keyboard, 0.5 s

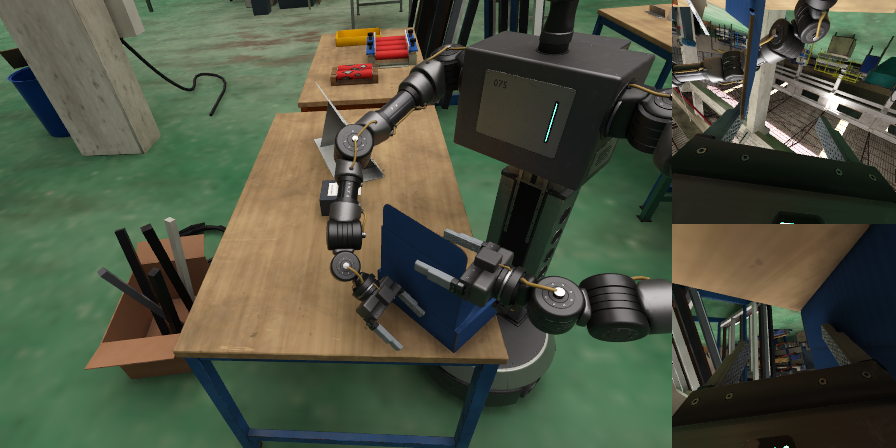R 104 786 520, 68 53 -51, 60 0 80, 100. L 144 518 507, -75 1 66, -66 0 -75, 94. Base. Camera 1633, -6 65 76, 100 9 0

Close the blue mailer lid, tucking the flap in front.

L> d35 f16 w27
